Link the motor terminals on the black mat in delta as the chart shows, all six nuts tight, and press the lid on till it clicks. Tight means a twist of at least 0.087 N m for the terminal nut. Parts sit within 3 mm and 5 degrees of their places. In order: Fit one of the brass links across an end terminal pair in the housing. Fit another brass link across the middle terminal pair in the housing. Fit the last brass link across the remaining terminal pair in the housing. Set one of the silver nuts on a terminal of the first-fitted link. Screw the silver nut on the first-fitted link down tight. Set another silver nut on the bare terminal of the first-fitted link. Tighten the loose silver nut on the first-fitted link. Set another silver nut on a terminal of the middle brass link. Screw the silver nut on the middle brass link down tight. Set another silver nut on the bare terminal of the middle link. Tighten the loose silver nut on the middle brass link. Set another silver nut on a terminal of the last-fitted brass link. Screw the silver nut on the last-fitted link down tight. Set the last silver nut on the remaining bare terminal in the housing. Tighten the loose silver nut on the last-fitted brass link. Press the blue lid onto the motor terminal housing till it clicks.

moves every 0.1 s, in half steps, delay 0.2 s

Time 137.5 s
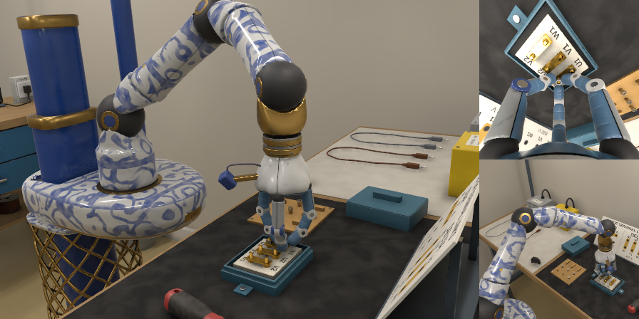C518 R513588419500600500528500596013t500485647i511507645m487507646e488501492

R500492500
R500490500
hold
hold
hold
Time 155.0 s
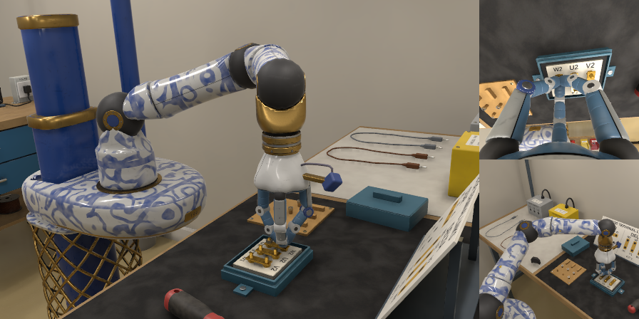C518 R513587419500600500401500487000t500494644i507504645m494504645e505527500

R500510500500612500500e506522500
R500510500500612500500e506522498
R500510500502602500500e504518498
R500510500500566500500e504514498
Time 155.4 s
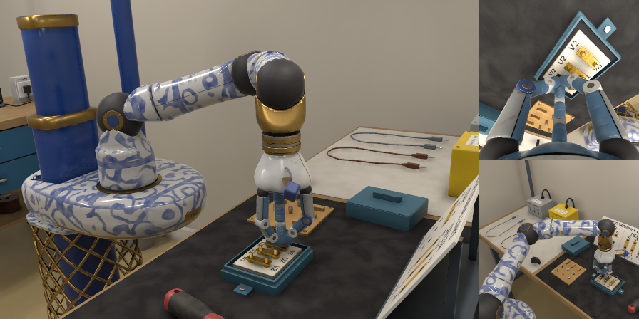C518 R513587419500600500421500562000t500494644i507504645m494504645e506531500

R500510500500528500500
hold
hold
R500506500m507495495
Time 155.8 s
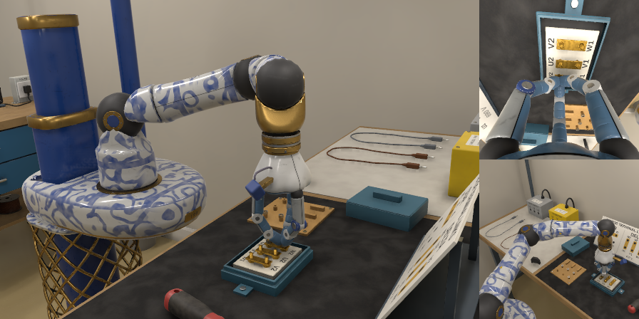C518 R513587419500600499451501587000t500494644i507504645m494504645e506532500

R500502500502498500500t500501499i496498497m504497497
R500500500502488500500t500495501i502501500m497500500
R500500500500472500500t500491502i506503502m493503502
R500500500500440500500t500491502i507504502m492503502e498492500
R500500500500408500500t500494502
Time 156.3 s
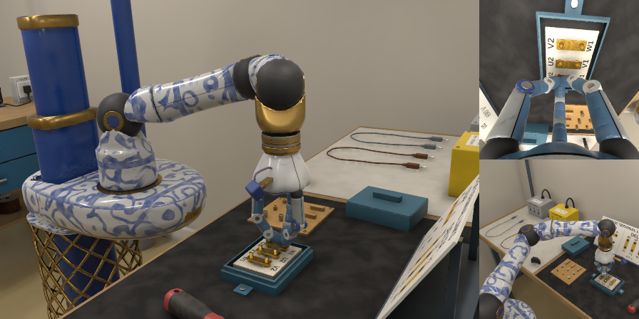C518 R513587419500600500446500584000t500492644i507504644m494504645e506531500

R500498498500392500500e496486500
R500498500500388500500
R500500500500388500500t500501500e496486502
R498500500500390500500
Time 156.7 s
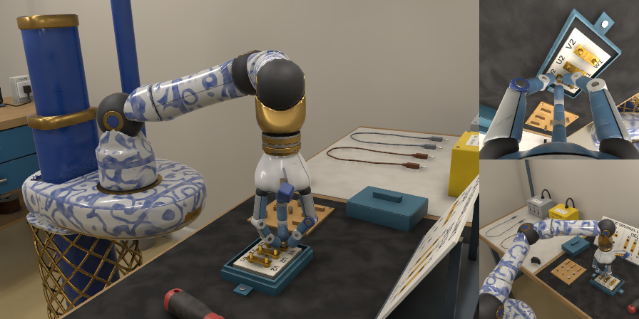C518 R513587419500600500406500535015t500484647i513508646m487507647e505528500

R500500500500390500500
R500498500500390500500e494482500
R500500500500388500500
R500500500500388500500e492482500
